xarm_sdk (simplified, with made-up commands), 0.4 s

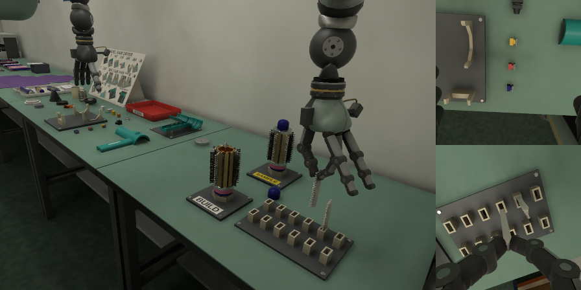R 461 -491 150, -3 -9 -100, -25 -96 9, 0, tips 0 -10 145, 23 93 138, 0 7 147, -23 91 139. L 401 437 183, 0 0 -100, 0 -100 0, 126, tips 0 76 145, 23 -74 147, 0 -74 147, -23 -74 147. Base. Camera -48 -697 404, 67 64 -38, 70 -71 4
right.set_servo_cartesian([460.5, -490.8, 150.1, 174.6, 0.3, -14.4])
right.set_gripper_position(0)
right.move_thumb(0.0, -9.8, 144.7)
right.move_index(23.0, 92.5, 137.5)
right.move_middle(0.0, 6.8, 146.7)
right.move_ring(-23.0, 91.0, 138.7)
left.set_servo_cartesian([401.2, 436.6, 182.7, 179.9, 0.1, 0.0])
left.set_gripper_position(850)
left.move_thumb(0.0, 75.8, 144.9)
left.move_index(23.0, -74.1, 146.5)
left.move_middle(0.0, -74.1, 146.5)
left.move_ring(-23.0, -74.1, 146.5)
base.move(0.0, 0.0, 0.0)

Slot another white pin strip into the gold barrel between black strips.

right.set_servo_cartesian([459.8, -472.6, 208.2, 174.3, 0.3, -55.7])
right.move_thumb(0.0, -3.1, 141.9)
right.move_index(23.0, 82.4, 143.0)
right.move_middle(0.0, -4.1, 142.0)
right.move_ring(-23.0, 87.3, 141.4)
left.set_servo_cartesian([401.6, 436.7, 182.5, 179.9, 0.1, 0.0])
base.move(0.0, 0.1, 0.0)
